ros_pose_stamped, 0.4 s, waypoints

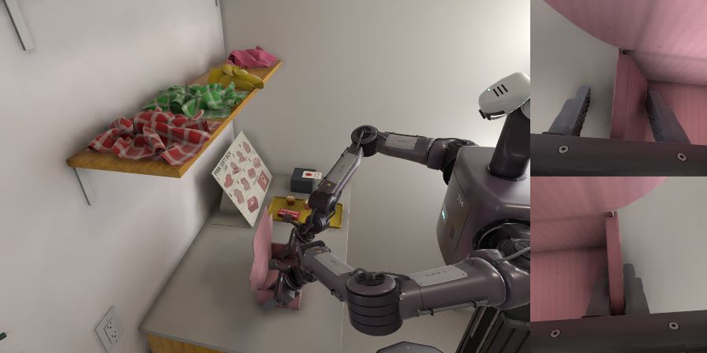R 615 -106 25, 59 1 -80, 1 -100 0, 9. L 621 104 32, 61 2 -79, 3 -100 0, 56. Base. Camera 433 752 911, 22 -82 -53, -97 -23 -5
right_pose: {position: {x: 0.6148, y: -0.1059, z: 0.0252}, orientation: {x: -0.950, y: -0.004, z: -0.313, w: 0.002}}
right_gripper: {position: 0.0092}
left_pose: {position: {x: 0.6208, y: 0.1036, z: 0.0319}, orientation: {x: -0.947, y: -0.013, z: -0.322, w: 0.005}}
left_gripper: {position: 0.0564}
base: {forward: 0.0000, left: 0.0000, turn_left: 0.000}

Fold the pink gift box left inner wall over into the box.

right_pose: {position: {x: 0.6152, y: -0.1051, z: 0.0232}, orientation: {x: -0.948, y: -0.004, z: -0.319, w: 0.001}}
right_gripper: {position: 0.0071}
left_pose: {position: {x: 0.6213, y: 0.1043, z: 0.0311}, orientation: {x: -0.947, y: -0.013, z: -0.322, w: 0.005}}
left_gripper: {position: 0.0164}
